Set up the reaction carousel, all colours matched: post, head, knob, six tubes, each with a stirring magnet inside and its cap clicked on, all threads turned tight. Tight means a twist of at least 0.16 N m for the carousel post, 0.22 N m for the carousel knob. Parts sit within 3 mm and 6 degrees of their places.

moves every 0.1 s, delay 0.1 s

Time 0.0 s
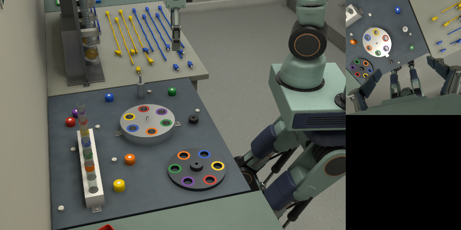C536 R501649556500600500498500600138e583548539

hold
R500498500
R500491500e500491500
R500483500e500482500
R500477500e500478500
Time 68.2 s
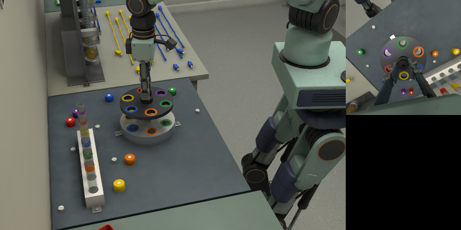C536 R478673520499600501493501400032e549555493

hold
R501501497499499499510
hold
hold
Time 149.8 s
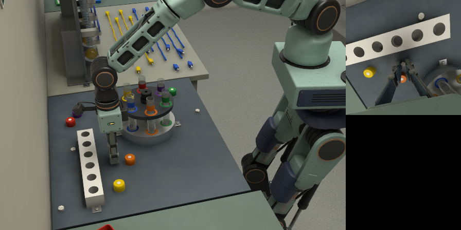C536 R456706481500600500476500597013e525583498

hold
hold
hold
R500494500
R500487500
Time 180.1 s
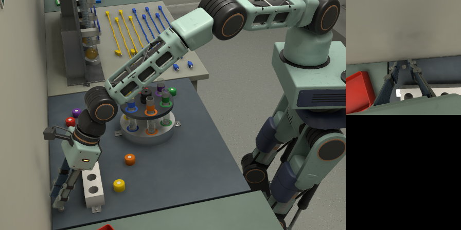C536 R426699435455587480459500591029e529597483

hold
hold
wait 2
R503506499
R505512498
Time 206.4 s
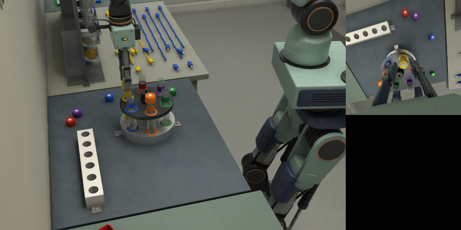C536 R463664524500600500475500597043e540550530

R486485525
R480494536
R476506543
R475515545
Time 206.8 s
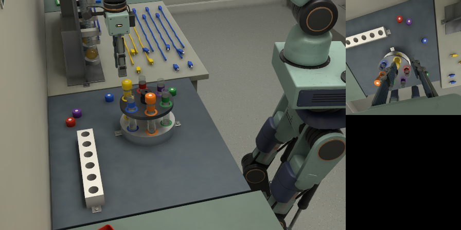C536 R458659533500600500475500597047e538551534

R476521543
R479528538
R482535533
R485542526
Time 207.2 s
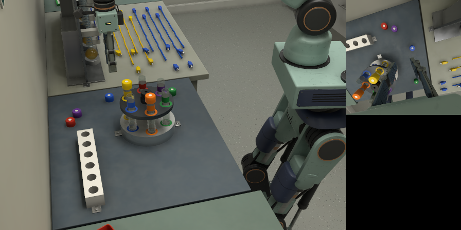C536 R448668552501600499475501597047e528563543

R489545519
R493546511
R496543507
R498531503
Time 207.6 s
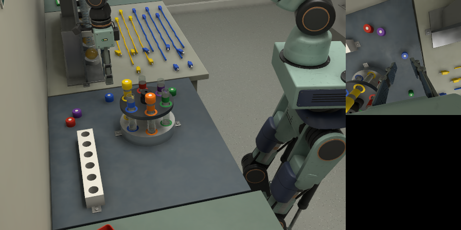C536 R444687561501600500475501597047e520576548

R500518501
R500508499
R500503499
R500501500
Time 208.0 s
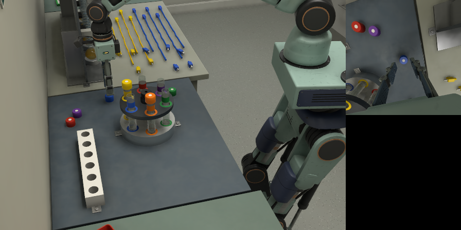C536 R443696562500600500475500597047e518582548

hold
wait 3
R499504500
R499508500
R499512500
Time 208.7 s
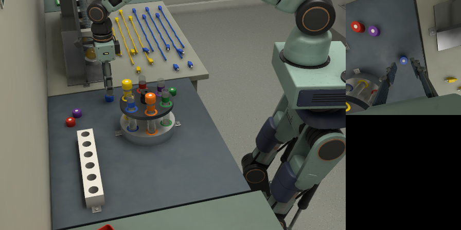C536 R443697562500600500475500597047e518582548

R498513501
R499512501
R500509500
R500504500
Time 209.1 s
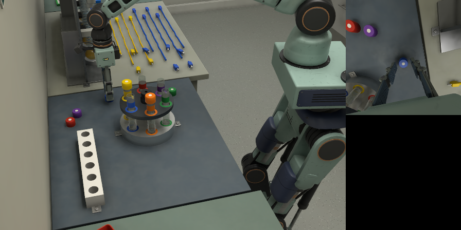C536 R442703562500600500475500597047e517586549

hold
R500500500
R500501500500500500460
R500500500500500500460
R500500500500500500460
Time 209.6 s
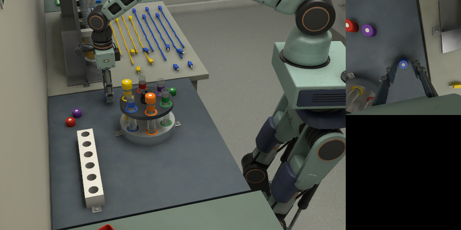C536 R442704562500600500475500597047e516587549

R500500500500500500460
R500500500500500500469
hold
hold
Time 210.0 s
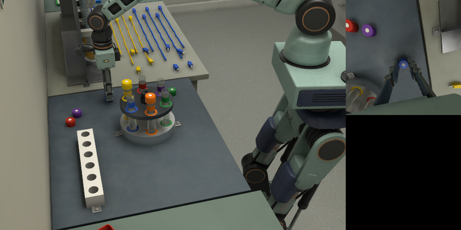C536 R442704562500600500475500597029e516587549

hold
R500494500
R500486499
R501472498
R502462497
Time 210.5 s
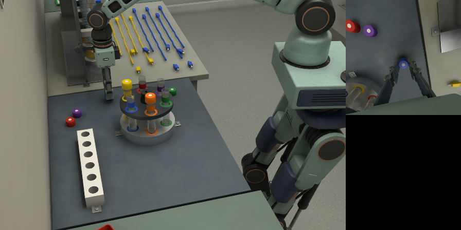C536 R442701562500600500475500597029e517585549

R503455494
R505451490
R507451485
R510455481
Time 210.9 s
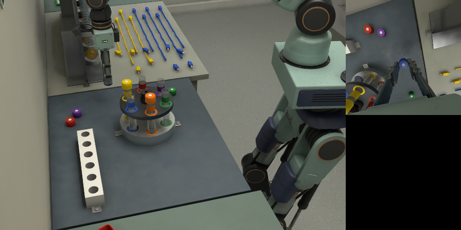C536 R444682559500600500475500597029e522573547

R513460475
R515464468
R518470462
R519478460
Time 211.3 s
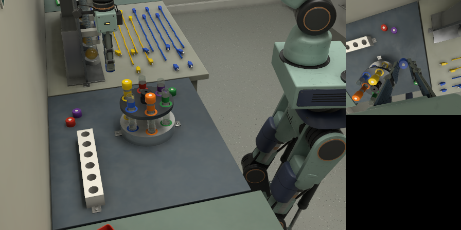C536 R449664548500600500475500597029e531559541

R521484456
R521489455
R522493454
R521496456
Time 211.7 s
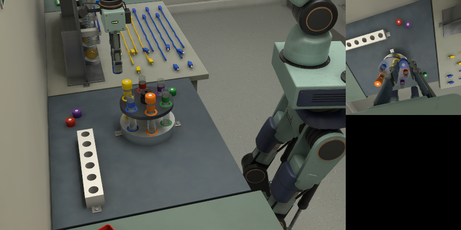C536 R457656529500600500475500597029e539550532

R520502458
R517508464
R511511478
R504510490
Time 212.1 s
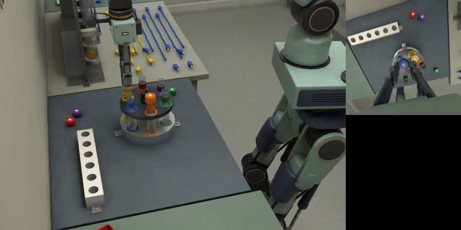C536 R466657511500600500475500597029e544547525

R501507498
hold
R500501500
hold
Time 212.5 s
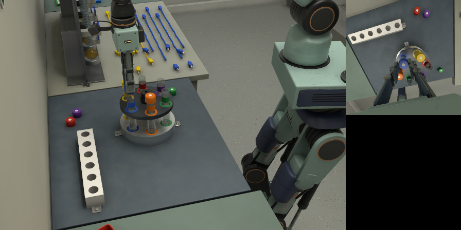C536 R467660509500600500475500597029e543547524

hold
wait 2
R500504500
R501508500
R501511501
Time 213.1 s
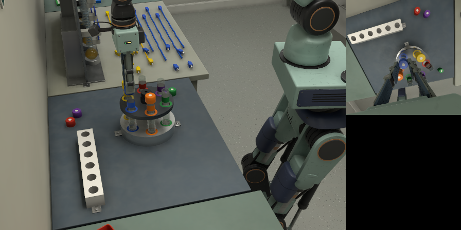C536 R467661508500600500475500597029e543547524

R501512501
R501514501
R502515500
R503516500
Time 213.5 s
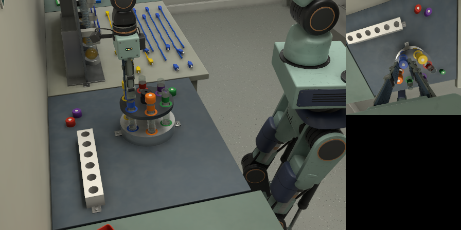C536 R468665509500600500475500597029e542549524

R502519500
R502519501
R503519501501500498500
hold
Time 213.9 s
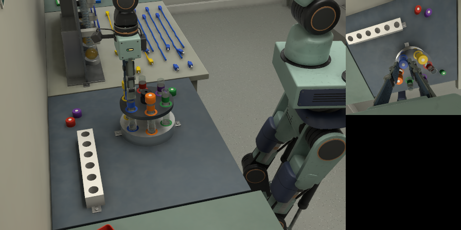C536 R468666509498600499475500597029e541549524

hold
R502512500
R501505500
R500499500
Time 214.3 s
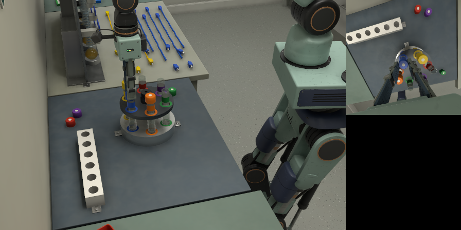C536 R468666509499600500475500597029e542549524

R499493500
R499492500
hold
hold
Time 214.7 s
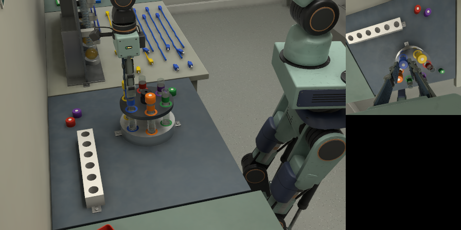C536 R468664509500600500475500597029e542548524

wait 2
R500502500
R500504500
R500506500
R500505500
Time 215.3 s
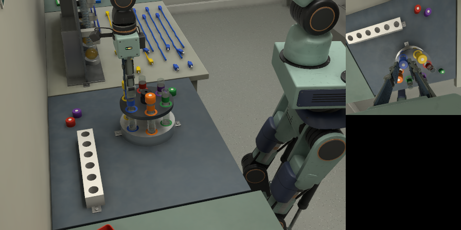C536 R467665509500600500475500597029e542549524

hold
hold
R500501500500500500513
hold
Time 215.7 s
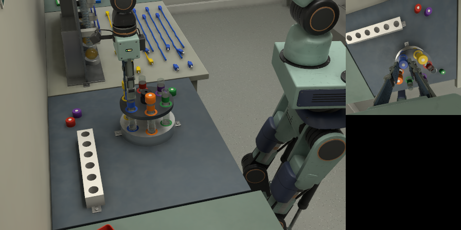C536 R467666509500600500475500597029e541549524

hold
hold
hold
hold
R500494500500500500505
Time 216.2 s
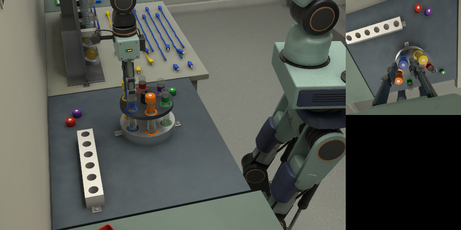C536 R468666509500600500475500597042e541549524

R498488501500499501500
R488484504499496504500
R477485509498494506500
R464493514497492508500
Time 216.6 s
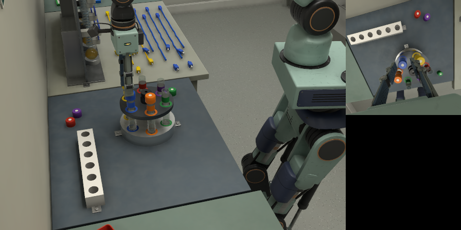C536 R464661510496600499472499596047e543548524

R457504516496491509500
R453511517496490509500
R453515518496490510500
R454518517495490510500
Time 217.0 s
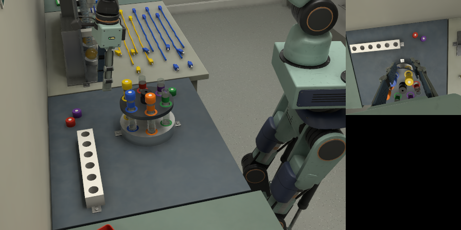C536 R446662517485599493459500591047e537553531

R456521516495490510500
R459526515495490510500
R463531513494490509500
R468536511494490509500
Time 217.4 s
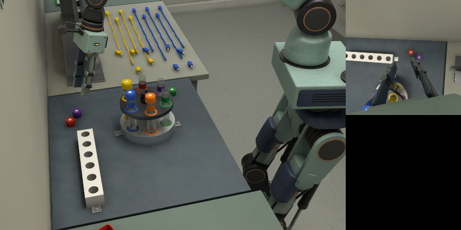C536 R427673524474595483445500584047e526565541

R474541509494491509500
R482542506494491508500
R488539504494492507500
R494529501495494506500
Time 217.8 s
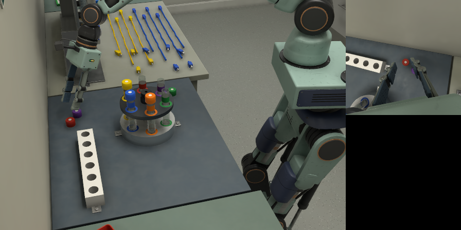C536 R418690528467590471434500575047e519582552

R498517499497497504500
R500507499
R500504499499499501500
hold
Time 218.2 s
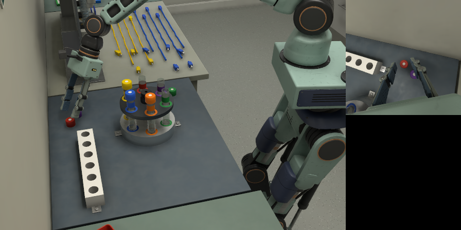C536 R417697528464587466431500572047e517590558

R500501500500500500500
hold
hold
hold
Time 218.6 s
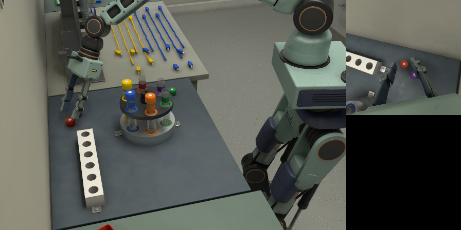C536 R417697528464587465430500572047e517591559

R500503500
R500507500
R500512500
R500515500
R500513500
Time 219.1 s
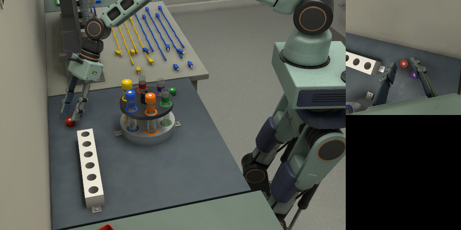C536 R417700528464587465430500572047e517593559

R500509500
hold
R501502500
hold
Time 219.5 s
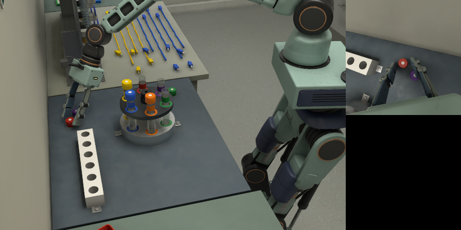C536 R417704528464587465430500572047e516596559

R500500500500500500460
R500500500500500500460
R500500500500500500460
R500500500500500500461
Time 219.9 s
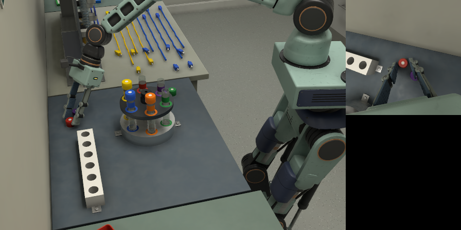C536 R417704528464587465430500572032e516595559

hold
hold
hold
hold
R500493500
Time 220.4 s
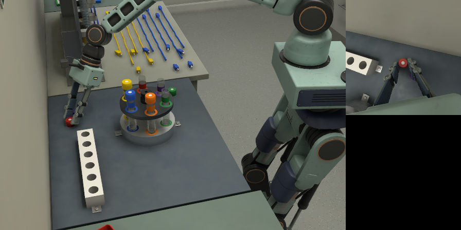C536 R417704528464587465430500572029e516596559

R501483500500501500500
R504469500500503500500
R507457501500504499500
R514451503500504499500
